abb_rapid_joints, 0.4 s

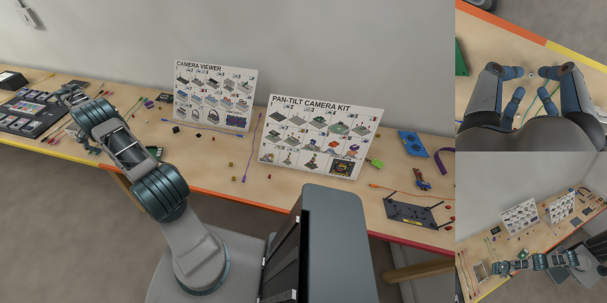R joints 37 -11 60 49 0 72 -3, 664 -334 44, -1 0 -100, 92 -40 -1, 44, tips 0 -31 157, 31 0 157, 0 31 157, -31 0 157. Torso joints 552. Base. Head -74 50. Camera -39 89 720, 17 -62 -77, -96 -27 0
MoveAbsJ [37.0,-10.5,60.1,48.6,-0.3,71.7,-2.8], vmax, fine, tool0;
g_MoveTo 43.7;
Set_thumb [0.0,-31.3,157.5];
Set_index [31.3,0.0,157.3];
Set_middle [0.0,31.4,157.3];
Set_ring [-31.3,0.0,157.3];
Set_torso [552.4];
Set_base [0.0,0.0,0.0];
Set_head [-74.4,50.3];

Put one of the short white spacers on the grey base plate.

MoveAbsJ [37.1,-10.7,60.6,48.7,-0.2,71.1,-4.0], vmax, fine, tool0;
g_MoveTo 43.8;
Set_thumb [0.0,-31.4,158.3];
Set_index [31.1,0.0,157.4];
Set_middle [0.0,31.1,157.4];
Set_ring [-31.1,0.0,157.5];
